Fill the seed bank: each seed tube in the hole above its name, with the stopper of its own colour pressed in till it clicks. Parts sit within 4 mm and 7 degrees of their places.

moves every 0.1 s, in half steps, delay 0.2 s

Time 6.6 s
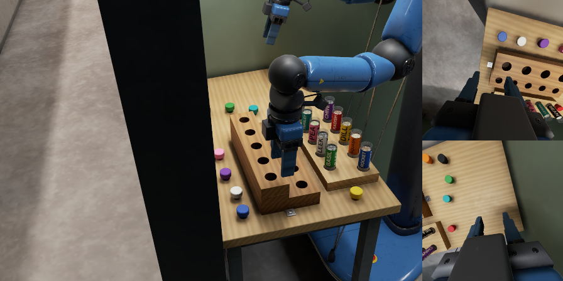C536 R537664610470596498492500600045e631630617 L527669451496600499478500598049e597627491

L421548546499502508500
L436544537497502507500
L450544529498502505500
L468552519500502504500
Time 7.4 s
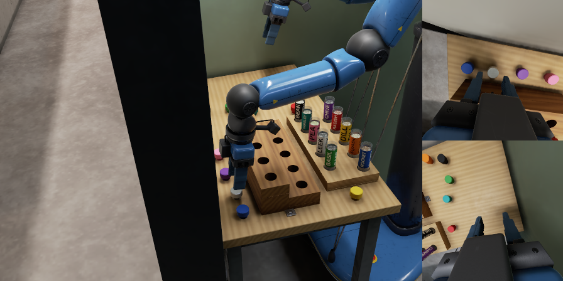C536 R537664610471596498492500600045e631630617 L502693465489599498481500598044e583620493

L503508499
hold
L500498500
hold
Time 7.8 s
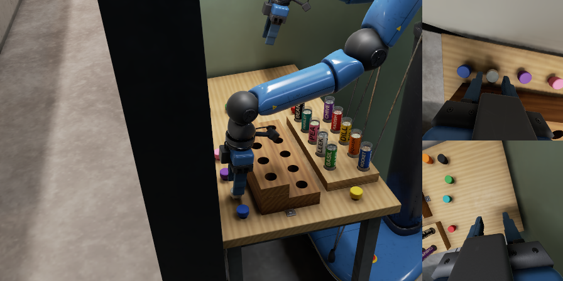C536 R537664610471596498492500600045e631630617 L502695465488599498481500598044e583620493

hold
L500510500
L500522500
L500526500
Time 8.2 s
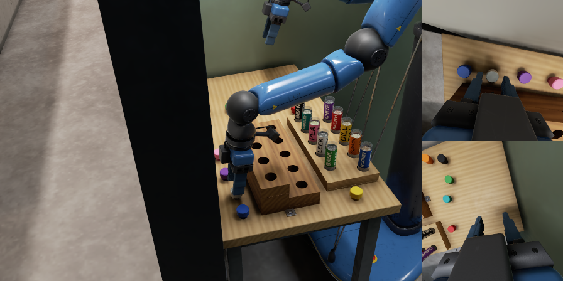C536 R537664610471596498492500600045e631630617 L502696465488599498481500598044e583620493

L500524500
L500518500
L500510500
hold
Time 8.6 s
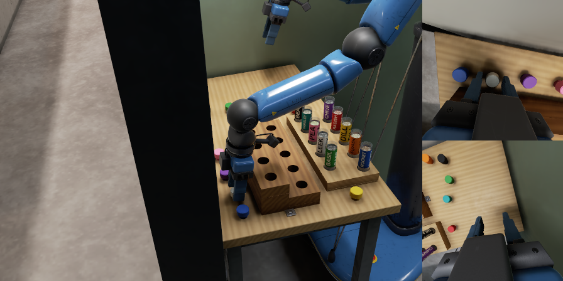C536 R537664610471596498492500600045e631630617 L502701465488599498481500598044e581619493

hold
L500500500500500500476
hold
hold
hold
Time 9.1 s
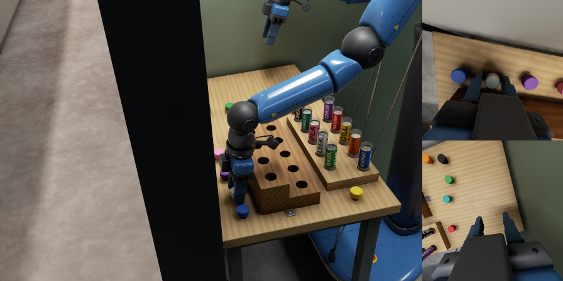C536 R537664610471596498492500600045e631630617 L502702465488599498481500598044e580619492

hold
hold
L500496500
L500484500
L502466501
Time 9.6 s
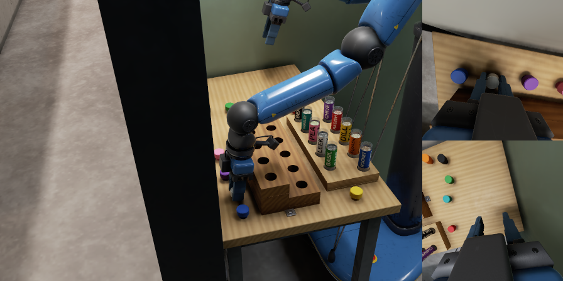C536 R537664610471596498492500600045e631630617 L502702465488599498481500598029e580619492

L502440501
L505420502
L509420504
L516434509
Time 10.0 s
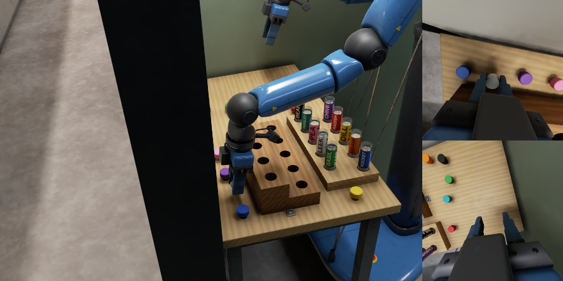C536 R537664610471596498492500600045e631630617 L502694465488599498481500598029e583621493

L530452515
L546466524
L566474533
L584480543
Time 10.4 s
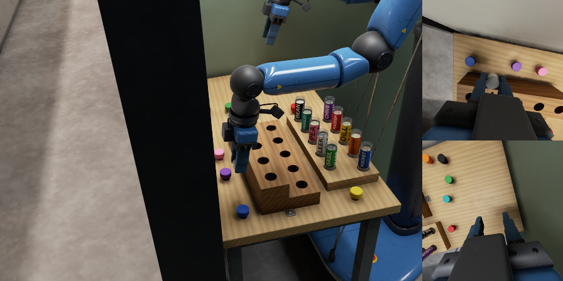C536 R537664610471596498492500600045e631630617 L506679467488599498481500598029e588624496

L593482547
L593482547
L592482549
L592482549
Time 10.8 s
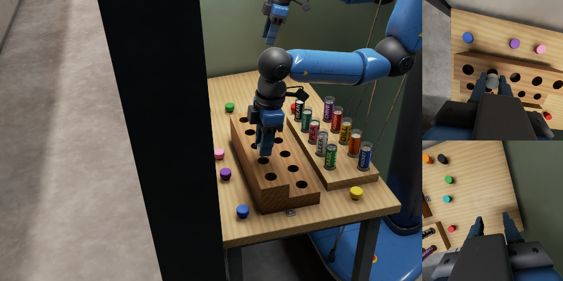C536 R537664610471596498492500600045e631630617 L526674477488599497481500598029e610632504

L593482547
L591484546
L582486542
L569492537
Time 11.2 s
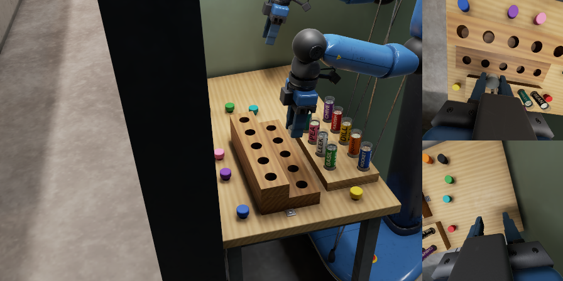C536 R537664610471596498492500600045e631630617 L546669487488599497480500598029e629635510

L553510528
L538528519
L519530511
L507524503
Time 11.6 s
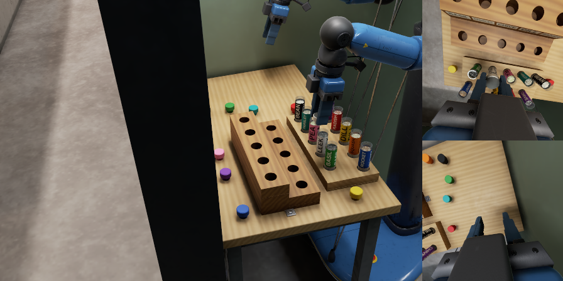C536 R537664610471596498492500600045e631630617 L559669494488599497481500598029e641634513

L502516501
L500508500
hold
hold
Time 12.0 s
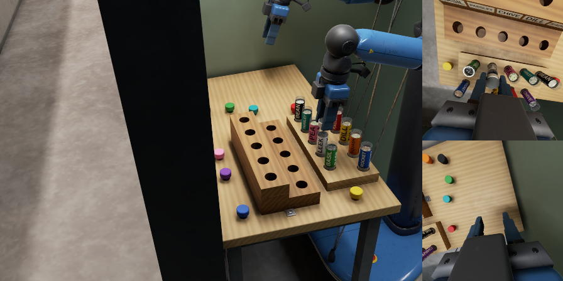C536 R537664610471596498492500600045e631630617 L562674496488599498481500598029e645633514

hold
L498502499
L498508499
L498512499
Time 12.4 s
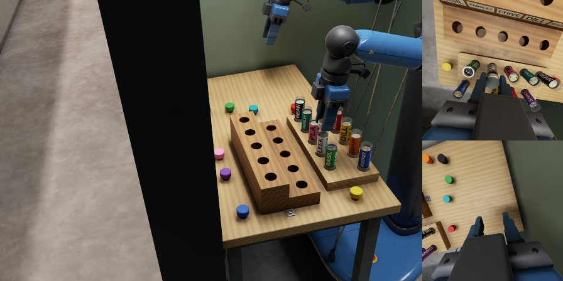C536 R537664610471596498492500600045e631630617 L562675496488599498481500598029e645633514

L500514500
L500518500
L500522500
L500522500
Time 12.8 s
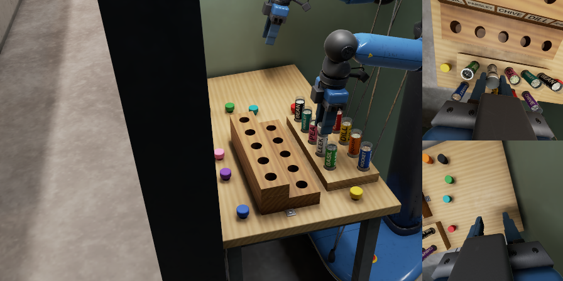C536 R537664610471596498492500600045e631630617 L562678495488599498481500598029e646633514

L502530501
hold
hold
L501528498
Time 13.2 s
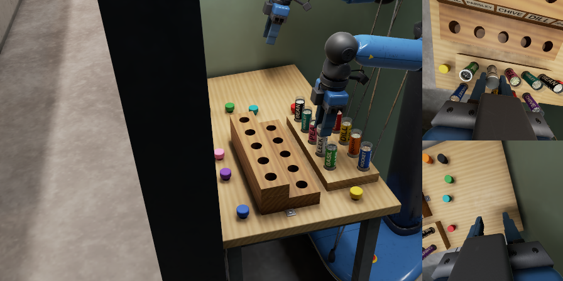C536 R537664610470595497492500600045e631630617 L561679496487599497481500598029e646633514

hold
L503522499
L504496500
L503468499
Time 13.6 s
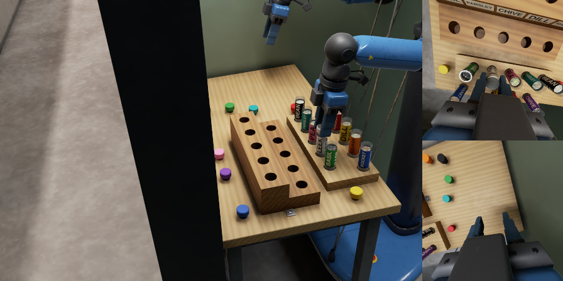C536 R537665610470596497492500600045e631630617 L561679496487599497481500598029e646633514

L496442500
L491434505
L477448514
L457466523
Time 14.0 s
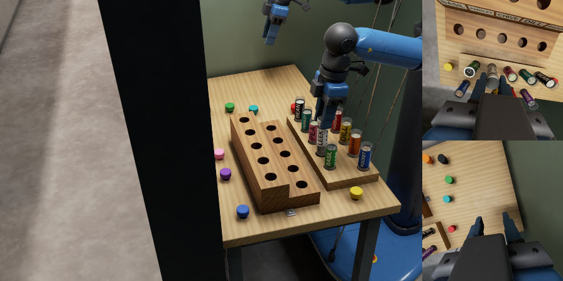C536 R537664610471596498492500600045e631631617 L561671496488599498481500598029e644633514

L434480537
L419488550
L420492563501500503500
L425490572
